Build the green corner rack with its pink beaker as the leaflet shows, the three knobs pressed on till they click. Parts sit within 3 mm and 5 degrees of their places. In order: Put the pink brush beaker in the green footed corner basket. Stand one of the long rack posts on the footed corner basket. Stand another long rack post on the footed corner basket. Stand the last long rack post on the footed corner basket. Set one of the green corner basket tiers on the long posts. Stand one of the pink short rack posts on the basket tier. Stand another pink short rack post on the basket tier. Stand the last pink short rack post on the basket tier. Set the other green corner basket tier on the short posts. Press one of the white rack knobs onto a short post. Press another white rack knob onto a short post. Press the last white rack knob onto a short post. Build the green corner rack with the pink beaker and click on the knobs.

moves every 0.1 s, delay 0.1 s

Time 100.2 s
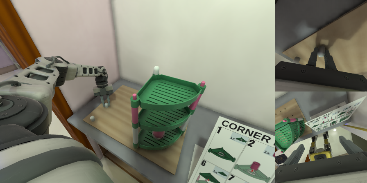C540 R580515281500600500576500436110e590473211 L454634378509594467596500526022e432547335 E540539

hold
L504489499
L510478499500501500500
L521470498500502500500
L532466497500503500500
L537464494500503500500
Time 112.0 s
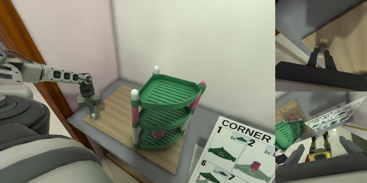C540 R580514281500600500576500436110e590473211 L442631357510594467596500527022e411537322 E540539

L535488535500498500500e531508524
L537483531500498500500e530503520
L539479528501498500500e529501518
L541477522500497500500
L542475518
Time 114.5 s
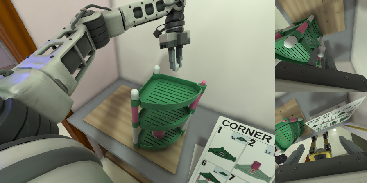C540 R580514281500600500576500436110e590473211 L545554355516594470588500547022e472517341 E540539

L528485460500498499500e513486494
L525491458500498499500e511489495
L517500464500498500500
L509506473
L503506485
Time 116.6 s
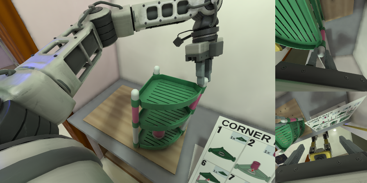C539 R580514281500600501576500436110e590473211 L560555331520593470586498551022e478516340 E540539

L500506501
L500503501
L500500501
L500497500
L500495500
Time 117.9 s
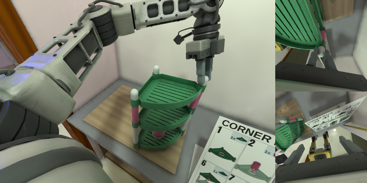C540 R580514281500600500576500436110e590473211 L559554331519594470586499551022e478515339 E540539

L500504500
L500504500500500500524
hold
hold
hold
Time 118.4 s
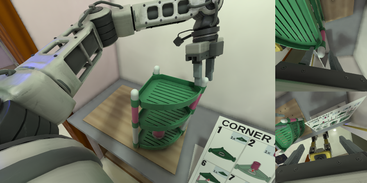C540 R580514281500600500576500436110e590473211 L559555331519594471586499551046e478516340 E540539

L500499500
L500489501501500501500
L498478502502500502500
L491472505505500503500
L481471508508500504524
L468474510510500505500
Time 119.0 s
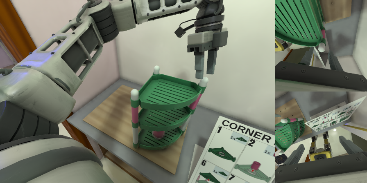C540 R580514281500600500576500436110e590473211 L557548332516595474586499551046e478511338 E540539

L458479509511500507500e472482497
L453483508511500507500e468484497
L454485506511500507500
L462487506509500506500
L473489505506500505500e481490495
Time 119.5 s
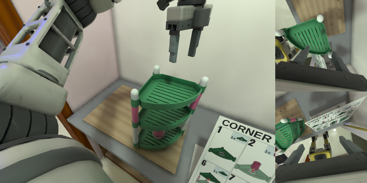C540 R580514281500600500576500436110e590473211 L536536336505600494586499551070e464503337 E540539

L486494503503500503500
L496498501
hold
hold
hold
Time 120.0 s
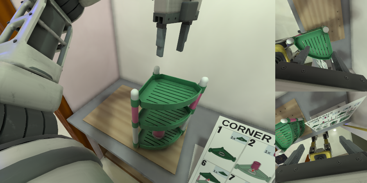C540 R580514281500600500576500436110e590473211 L528533338501600500586499551070e459500335 E540539

hold
hold
hold
hold
hold
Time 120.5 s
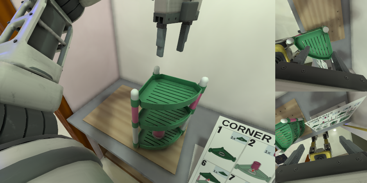C540 R580514281500600500576500436110e590473211 L528533338501600500586499551070e459500335 E540539

hold
hold
hold
hold
hold
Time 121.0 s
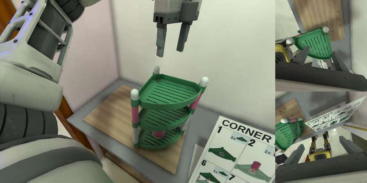C540 R580514281500600500576500436110e590473211 L528533338501600500586499551070e459500335 E540539

done
